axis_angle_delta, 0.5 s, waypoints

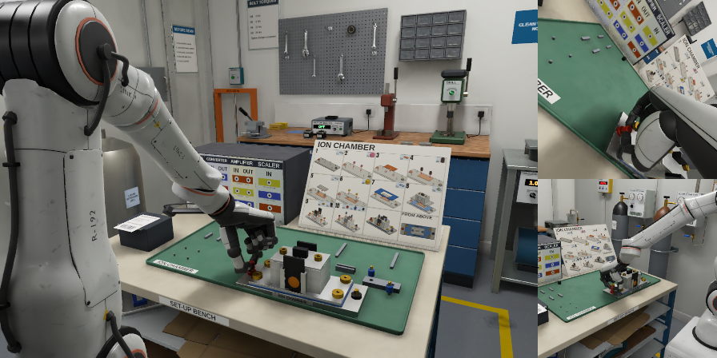R 569 39 34, -1 -26 -97, 100 -3 0, 3, tips 25 48 154, 26 83 156, 9 62 97, -14 59 86, -30 57 77. Base. Camera -169 -343 491, 88 40 -27, 40 -91 -3

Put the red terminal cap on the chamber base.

position: 0.0 0.0 -0.7; gripper: 0.3; thumb: 0.0 -0.1 0.0; index: 0.0 0.1 0.0; middle: 0.0 0.0 -0.1; ring: 0.0 0.0 0.0; little: 0.0 0.0 -0.1
base: 0.0 0.0 0.0
